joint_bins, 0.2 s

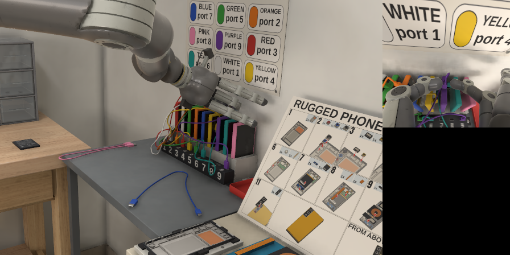R joints 70 92 71 105 34 -65 18, 772 -253 192, 80 -34 -48, -37 -93 4, 15, tips 0 -20 158, 30 121 160, 0 18 161, -30 120 161. Torso joints 910. Base. Camera -263 -810 473, 80 53 -29, 56 -83 4

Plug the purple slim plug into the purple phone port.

122 120 128 122 150 129 119 26 128 128 128 128 128 128 128 128 127 128 128 128 128 128 128 128
